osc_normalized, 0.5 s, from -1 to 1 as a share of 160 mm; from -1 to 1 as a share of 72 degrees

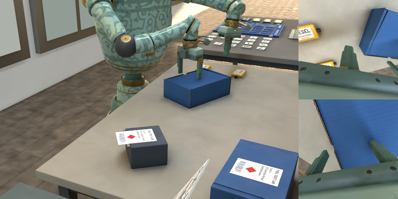R 419 4 93, 2 0 -100, 100 0 2, 105. L 435 225 151, 0 -14 -99, -1 -99 14, 0. Base. Camera 1435 -1024 589, -72 57 -40, 62 78 0

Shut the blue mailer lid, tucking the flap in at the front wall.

[0.041, -0.207, 0.243, 0.001, 0.000, 0.059, -0.50, -0.002, 0.000, -0.002, 0.000, 0.000, 0.000, 1.00, 0.000, 0.000, 0.000]
